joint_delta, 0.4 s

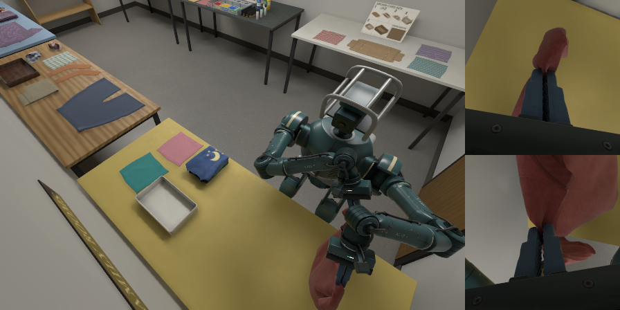R joints 96 -9 -52 96 78 -94 93, 323 192 397, 20 59 -78, 24 -81 -54, 5. L joints 117 37 -85 88 78 -105 56, 550 239 394, 47 27 -84, 24 -95 -17, 3. Torso joints 362. Base. Camera 830 83 1125, -46 -41 -78, -65 76 -2

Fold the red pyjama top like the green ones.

R514488509482497504504502 L512503504496494492479497 B500500500
